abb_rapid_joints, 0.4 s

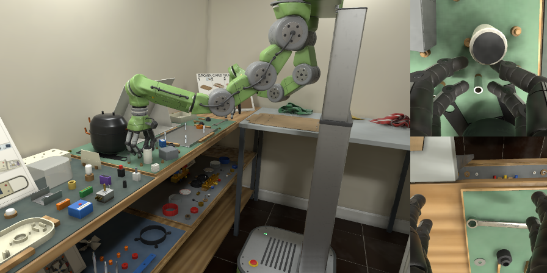R joints 20 -17 58 73 119 149 9, 442 -326 882, 0 0 -100, 0 100 0, 126, tips 18 -74 147, 18 74 147, -18 74 147, -18 -74 147. L joints 26 30 13 64 130 135 -1, 555 432 862, 0 0 -100, 25 97 0, 25, tips 18 20 146, 18 -21 147, -18 -21 147, -18 20 147. Torso joints 725. Base. Camera -93 1272 1248, 39 -87 -29, -91 -42 2
T_ROB_R: MoveAbsJ [19.7,-17.0,57.8,72.5,118.7,149.4,9.0], vmax, fine, tool0;
T_ROB_R: g_MoveTo 126.1;
T_ROB_R: Set_thumb [18.4,-73.8,146.7];
T_ROB_R: Set_index [18.4,73.7,146.7];
T_ROB_R: Set_middle [-18.4,73.7,146.7];
T_ROB_R: Set_ring [-18.4,-73.6,146.7];
T_ROB_L: MoveAbsJ [26.2,30.0,12.5,63.5,129.7,134.5,-1.0], vmax, fine, tool0;
T_ROB_L: g_MoveTo 24.7;
T_ROB_L: Set_thumb [18.4,20.2,146.4];
T_ROB_L: Set_index [18.4,-20.5,146.6];
T_ROB_L: Set_middle [-18.4,-20.5,146.6];
T_ROB_L: Set_ring [-18.4,20.2,146.6];
Set_torso [724.8];
Set_base [0.0,0.0,0.0];

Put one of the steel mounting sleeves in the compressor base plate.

T_ROB_L: MoveAbsJ [26.3,30.2,12.5,63.3,130.0,134.5,-1.3], vmax, fine, tool0;
T_ROB_L: g_MoveTo 16.8;
T_ROB_L: Set_thumb [18.4,15.2,146.4];
T_ROB_L: Set_index [18.4,-15.5,146.6];
T_ROB_L: Set_middle [-18.4,-15.5,146.6];
T_ROB_L: Set_ring [-18.4,15.2,146.6];
Set_base [0.0,-0.1,0.0];
